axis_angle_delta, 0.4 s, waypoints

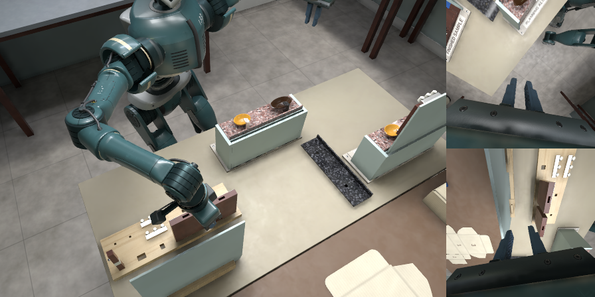R 533 -441 296, 8 17 -98, -98 21 -4, 32. L 398 342 380, 0 -1 -100, -100 0 0, 18. Base. Camera 764 -686 1039, -35 48 -81, 81 59 0

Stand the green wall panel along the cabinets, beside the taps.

right position: 1.1 -8.7 1.0; rotation: 0.10 0.03 -0.99 12.3
left position: 0.0 0.0 0.0
base: 0.0 0.0 0.0
